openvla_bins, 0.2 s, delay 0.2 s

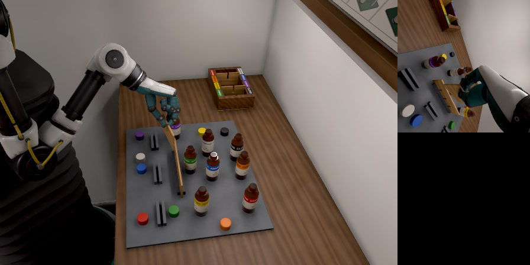R -88 -29 898, 19 93 31, 89 -29 35, 0, tips 15 38 123, 23 52 125, 6 50 125, -10 41 57, -21 41 52. Base. Camera 735, 3 -74 -67

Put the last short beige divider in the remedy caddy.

146 105 152 130 105 110 0 128 128 128 128 128 128 128 128 128 128 128 128 128 128 128 128 128 128
